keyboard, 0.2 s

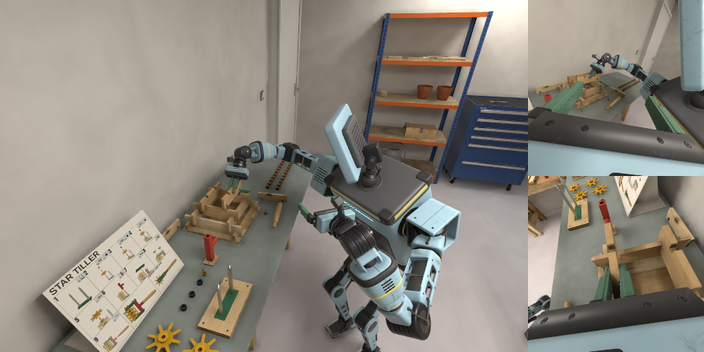R -167 733 1188, -25 65 -72, -94 0 33, 12. L 168 520 758, -33 7 94, 94 3 33, 110. Base. Camera 927, -1 48 88, 100 1 0

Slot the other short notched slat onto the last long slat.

R> f6 w1 x12
